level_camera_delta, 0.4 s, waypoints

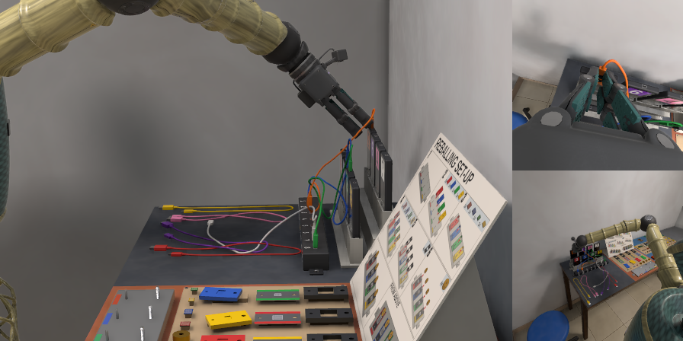R 200 319 1719, 68 73 -2, -3 0 -100, 10. Base. Camera 521, -1 23 97, 100 3 0

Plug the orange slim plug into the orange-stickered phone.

R501500500500500500515 B500500500
